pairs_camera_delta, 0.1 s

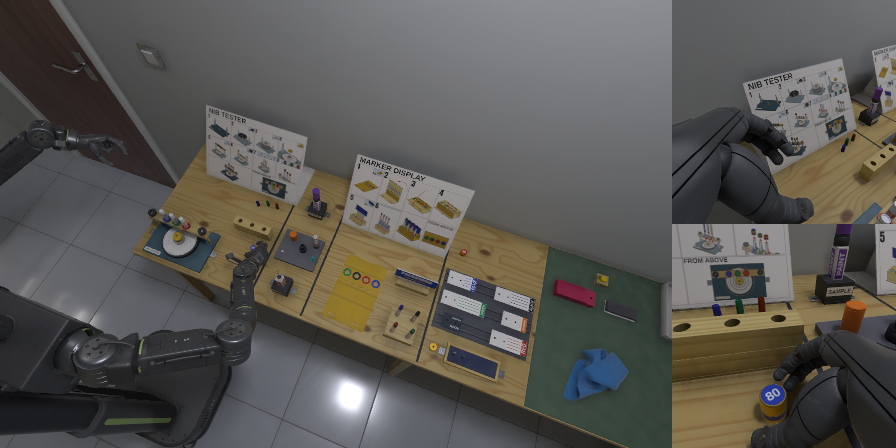R -312 96 1467, -41 -11 91, 77 -57 28, 43, tips 13 7 105, 20 64 106, 5 63 105, -8 34 55, -18 33 50. L -711 -215 1255, 52 67 52, -58 73 -36, 41, tips 13 -13 105, 20 -66 106, 5 -66 105, -9 -34 55, -18 -32 50. Base. Camera 1382, 0 -44 -90

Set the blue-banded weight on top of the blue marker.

R: position x=-3 y=-1 z=+5 rotation rx=+0.4 ry=-0.1 rz=+0.1 grip=-6 thumb thumb_x=+0 thumb_y=+2 thumb_z=+0 index index_x=+0 index_y=-6 index_z=+0 middle middle_x=+0 middle_y=-5 middle_z=+0 ring ring_x=+0 ring_y=+0 ring_z=+0 little little_x=+1 little_y=+0 little_z=-1 | L: position x=+0 y=+0 z=+0 thumb thumb_x=+0 thumb_y=+1 thumb_z=+0 index index_x=+0 index_y=+0 index_z=+0 middle middle_x=+0 middle_y=+0 middle_z=+0 ring ring_x=+0 ring_y=+0 ring_z=+0 little little_x=+0 little_y=+0 little_z=+0 | base forward=+0 left=+0 turn_left=+0.0
